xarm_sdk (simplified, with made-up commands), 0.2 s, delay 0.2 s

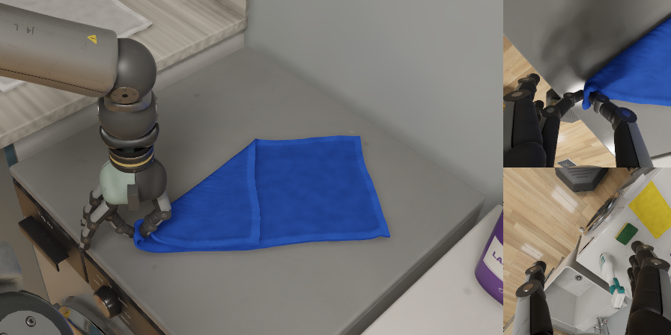R 552 21 1183, 0 0 -100, 0 100 0, 126, tips 0 -75 145, 23 74 147, 0 74 147, -23 74 147. L 112 626 890, -2 0 -100, 99 14 -2, 1, tips 0 10 146, 23 -78 145, 0 -9 148, -23 -78 145. Camera 258 -8 1656, 2 71 -70, 100 2 5
right.set_servo_cartesian([551.6, 21.0, 1182.8, -179.8, -0.1, -180.0])
right.set_gripper_position(850)
right.move_thumb(0.0, -75.3, 145.1)
right.move_index(23.0, 73.6, 146.7)
right.move_middle(0.0, 73.6, 146.7)
right.move_ring(-23.0, 73.6, 146.7)
left.set_servo_cartesian([112.1, 625.6, 890.2, -178.7, -0.2, 98.1])
left.set_gripper_position(8)
left.move_thumb(0.0, 9.6, 145.9)
left.move_index(23.0, -77.5, 145.4)
left.move_middle(0.0, -9.3, 147.9)
left.move_ring(-23.0, -77.6, 144.9)

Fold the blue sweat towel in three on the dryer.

right.set_servo_cartesian([551.5, 21.1, 1182.9, -179.9, -0.1, -180.0])
left.set_servo_cartesian([108.9, 625.2, 878.1, -178.7, -0.3, 98.1])
left.set_gripper_position(0)
left.move_thumb(0.0, -7.2, 137.0)
left.move_index(23.0, -79.0, 145.0)
left.move_middle(0.0, 17.0, 133.5)
left.move_ring(-23.0, -78.3, 144.8)
